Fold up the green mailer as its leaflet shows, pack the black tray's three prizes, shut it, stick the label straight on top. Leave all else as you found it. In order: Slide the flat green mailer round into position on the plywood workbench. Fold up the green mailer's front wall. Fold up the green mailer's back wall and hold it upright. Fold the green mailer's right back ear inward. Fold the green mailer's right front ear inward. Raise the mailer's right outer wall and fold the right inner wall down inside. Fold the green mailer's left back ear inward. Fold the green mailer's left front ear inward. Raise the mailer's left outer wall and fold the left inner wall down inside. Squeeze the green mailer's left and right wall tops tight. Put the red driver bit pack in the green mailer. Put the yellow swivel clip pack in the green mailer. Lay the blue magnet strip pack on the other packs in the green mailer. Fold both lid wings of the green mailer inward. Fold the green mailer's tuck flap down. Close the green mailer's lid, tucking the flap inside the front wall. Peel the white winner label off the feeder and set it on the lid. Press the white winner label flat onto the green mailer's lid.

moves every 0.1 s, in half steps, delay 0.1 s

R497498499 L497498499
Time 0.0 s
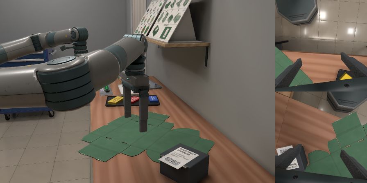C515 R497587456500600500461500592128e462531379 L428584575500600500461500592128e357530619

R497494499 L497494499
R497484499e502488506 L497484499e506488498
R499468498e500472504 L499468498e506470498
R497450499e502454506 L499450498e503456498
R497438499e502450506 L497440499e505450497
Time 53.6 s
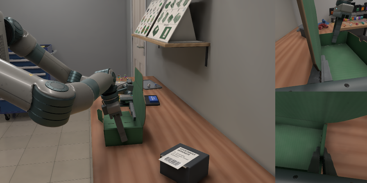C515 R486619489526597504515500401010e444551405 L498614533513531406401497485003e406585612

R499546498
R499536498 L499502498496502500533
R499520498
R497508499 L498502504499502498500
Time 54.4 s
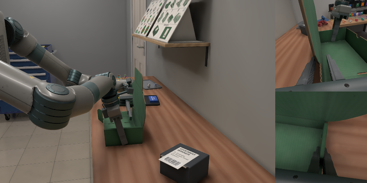C515 R486622489526596504515500401009e443553406 L497614539514538409401500485036e405583615

L476500624548500493500
L476500619548500493500
L472498586535500495500
L463498547521500496500
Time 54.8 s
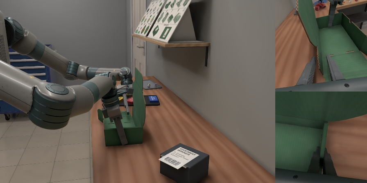C515 R486622489526597504515500401009e443553406 L493615559516560421401507485036e400573629

L442502506514498491500
L421502479514498484500
L413504448517498478500
L421502424517498475500
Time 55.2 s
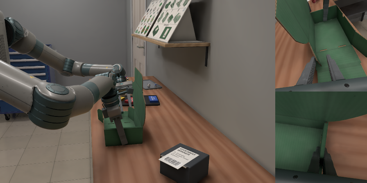C515 R486622490526597504515500401009e443553406 L485615561521566428402515485036e392569637

L448502403517498475500e476520499
L478502393517498478500e506536472
L512500395515496479500
L537500408513496480500
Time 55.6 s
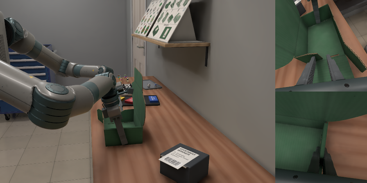C515 R486622490526597504515500401009e443553406 L477616546531569435405529486036e386570640

L554500428512498481500
L560500448511498484500
L551500468509498487500
L531500485508498490500
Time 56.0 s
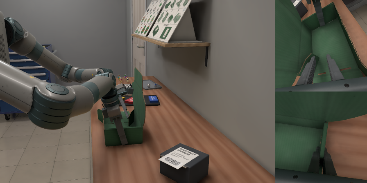C515 R486622490526597504515500401009e443553406 L485616535539570440409539486036e393577631

L484498512
L441498542502500496500
L423498584
L425492614500500500526
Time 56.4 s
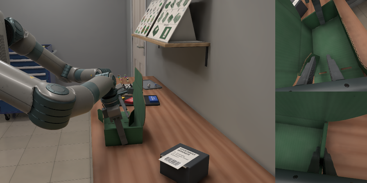C515 R486622490526597504515500401009e443553406 L483616538542570442410542487036e392577631

L439458609501500509500
L443422586502500518500
L432400553503500524500
L408404527504500528500
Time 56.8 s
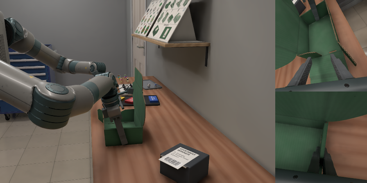C515 R486622490526597504515500401009e443553406 L473610554539572443409538487062e381566645

L382430501504498528500
L364460479504498528500
L353490462502498529500
L357516458503500531500
